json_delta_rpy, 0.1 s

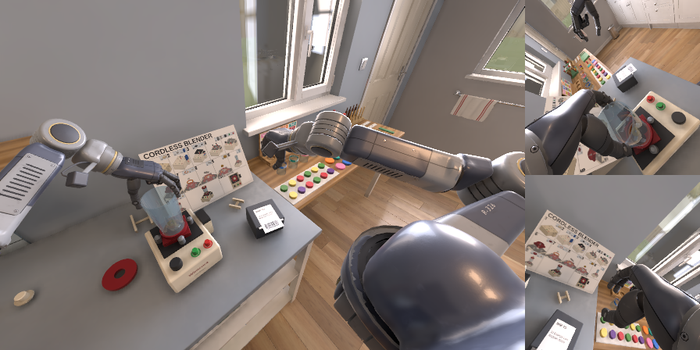R 483 -323 332, 33 -2 -94, 94 -10 33, 38, tips 15 20 124, 24 74 126, 6 74 125, -10 40 66, -22 39 60. L 579 1 263, 0 -1 -100, 10 99 -1, 86, tips 20 3 125, 24 -98 125, 5 -98 126, -10 -43 56, -22 -42 51. Base. Head -33 39. Camera 105 -48 655, 65 -42 -64, -54 -84 0

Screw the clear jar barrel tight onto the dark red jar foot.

{"left": {"position": {"x": 0.5, "y": -0.1, "z": 0.1}, "rotation": {"roll": -0.1, "pitch": 0.0, "yaw": -2.1}, "grip": 0.74, "thumb": {"thumb_x": -1.2, "thumb_y": 0.3, "thumb_z": 0.1}}}
